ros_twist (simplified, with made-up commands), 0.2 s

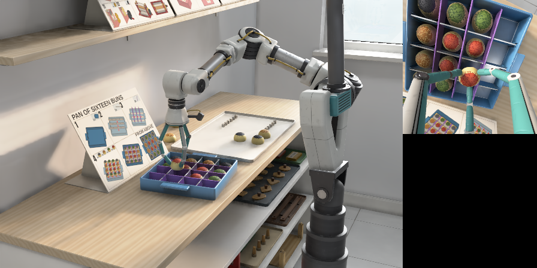R 485 224 81, 0 0 -100, 2 100 0, 40, tips 0 -27 199, 23 13 199, -23 13 200. Base. Camera -609 1709 821, 53 -79 -33, -83 -55 0

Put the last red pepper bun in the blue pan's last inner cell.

twist: {linear: {x: -0.012, y: -0.001, z: -0.058}, angular: {x: 0.00, y: 0.00, z: 0.00}}
gripper: {position: 0.025}
thumb: {thumb_x: 0.000, thumb_y: 0.000, thumb_z: 0.000}
index: {index_x: 0.000, index_y: 0.000, index_z: 0.000}
middle: {middle_x: 0.000, middle_y: 0.000, middle_z: 0.000}
cmd_vel: {linear: {x: 0.000, y: 0.000}, angular: {z: 0.00}}
